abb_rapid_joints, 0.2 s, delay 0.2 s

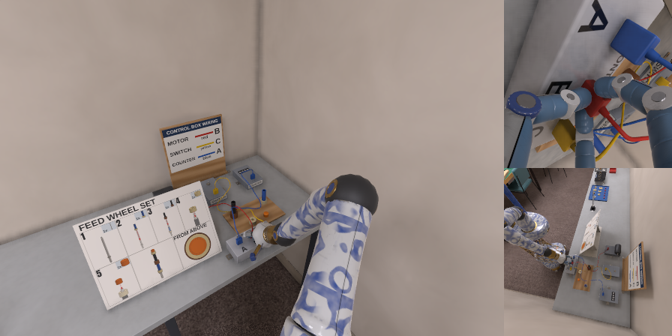R joints 64 56 29 112 -35 -17 -17, 556 -264 842, 70 -1 -72, 72 1 70, 11, tips 0 -5 141, 17 6 145, -17 5 144. Torso joints 579. Base. Head -33 35. Camera 14 102 1621, 69 -45 -57, -55 -83 0
MoveAbsJ [63.6,56.4,29.2,111.8,-34.9,-16.8,-16.9], vmax, fine, tool0;
g_MoveTo 11.1;
Set_thumb [0.0,-5.2,141.5];
Set_index [16.6,5.6,144.5];
Set_middle [-17.1,5.5,144.4];
Set_torso [579.0];
Set_base [0.0,0.0,0.0];
Set_head [-33.5,34.6];

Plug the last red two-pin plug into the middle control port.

MoveAbsJ [63.6,56.7,29.1,111.8,-34.9,-17.2,-17.0], vmax, fine, tool0;
g_MoveTo 14.1;
Set_thumb [0.0,-7.9,141.7];
Set_index [17.6,5.6,144.5];
Set_middle [-18.2,5.5,144.5];
